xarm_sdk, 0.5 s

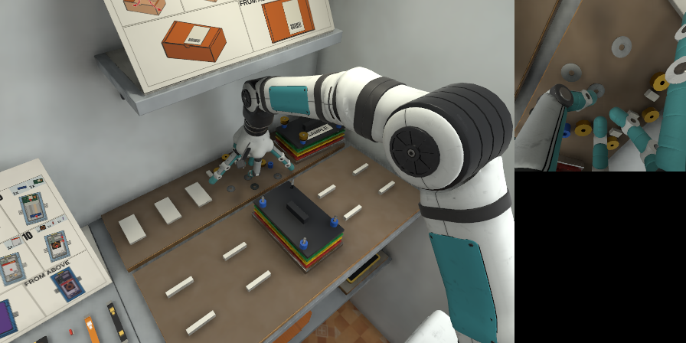R 702 -45 46, 17 4 -98, 93 -33 15, 24, tips 0 -20 147, 113 -37 129, 12 16 147, -12 16 147, -113 -37 129. Base. Camera 186 309 648, 57 -42 -70, -60 -80 -1
arm.set_servo_cartesian([702.3, -44.8, 46.4, 171.4, -5.6, 71.3])
arm.set_gripper_position(131)
arm.move_thumb(0.0, -20.3, 146.7)
arm.move_index(113.1, -36.9, 128.9)
arm.move_middle(11.8, 16.5, 146.6)
arm.move_ring(-11.6, 16.3, 146.7)
arm.move_little(-112.8, -36.6, 128.9)
base.move(0.0, 0.0, 0.0)

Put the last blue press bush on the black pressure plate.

arm.set_servo_cartesian([690.7, -97.5, 52.0, 175.6, -7.4, 25.3])
arm.set_gripper_position(134)
arm.move_thumb(0.0, -20.4, 146.7)
arm.move_index(113.9, -37.0, 128.0)
arm.move_middle(12.3, 16.9, 146.7)
arm.move_ring(-11.7, 16.6, 146.8)
arm.move_little(-113.2, -36.6, 128.6)
base.move(-0.1, 0.0, 0.0)
